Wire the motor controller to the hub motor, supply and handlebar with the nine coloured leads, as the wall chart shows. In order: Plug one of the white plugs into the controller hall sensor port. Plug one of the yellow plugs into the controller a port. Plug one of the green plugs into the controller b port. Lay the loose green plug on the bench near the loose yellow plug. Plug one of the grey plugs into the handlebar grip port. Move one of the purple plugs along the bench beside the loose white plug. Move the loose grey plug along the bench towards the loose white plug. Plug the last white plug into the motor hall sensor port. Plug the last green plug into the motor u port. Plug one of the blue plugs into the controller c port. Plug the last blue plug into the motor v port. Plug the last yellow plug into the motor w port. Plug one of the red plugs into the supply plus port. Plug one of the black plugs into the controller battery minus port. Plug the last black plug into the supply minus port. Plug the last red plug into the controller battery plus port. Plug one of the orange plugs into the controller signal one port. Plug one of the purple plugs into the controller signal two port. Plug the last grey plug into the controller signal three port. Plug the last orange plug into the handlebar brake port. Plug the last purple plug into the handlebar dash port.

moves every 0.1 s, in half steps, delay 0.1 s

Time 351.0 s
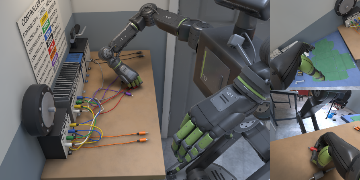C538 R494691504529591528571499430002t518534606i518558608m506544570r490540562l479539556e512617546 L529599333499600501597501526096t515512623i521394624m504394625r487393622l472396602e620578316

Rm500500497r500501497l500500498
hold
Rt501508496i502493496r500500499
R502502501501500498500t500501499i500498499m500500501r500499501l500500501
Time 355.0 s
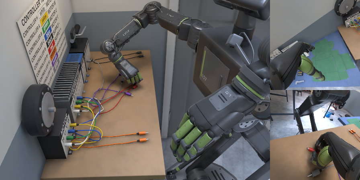C538 R493688504521596521571500430008t518530606i518563608m506544575r490540566l479539559e517616550 L529598333499600501597500526096t515512623i521394624m504394625r487393622l472396602e620578316

R500512500
R497508505
R491506509
R490504510
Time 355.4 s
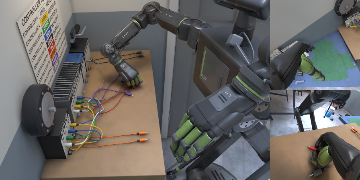C538 R492691505521595521571500430008t518530606i518563608m506544575r490540566l479539559e516616549 L529599333499600501597500526096t515512623i521394624m504394625r487393622l472396602e620578316

R490504510
R489504509
R489504509
hold
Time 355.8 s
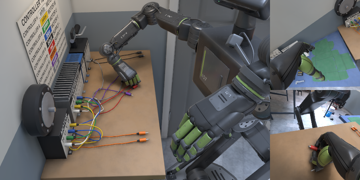C538 R490692507521596521571500430008t518530606i518563608m506544575r490540566l479539559e515617548 L529599333499600501597500526096t515512623i521394624m504394625r487393622l472396602e620578316

hold
hold
hold
R503500500t500505500i500495500
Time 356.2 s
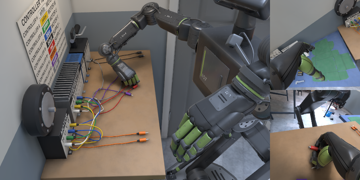C538 R489692508521596521571500430008t518530606i518563608m506544575r490540566l479539559e515617548 L529599333499600501597500526096t515512623i521394624m504394625r487393622l472396602e620578316

R504502498
Ri501495500
Rt500498500i500499500
Rt500502498i501496498m500500498r500500498l500500499
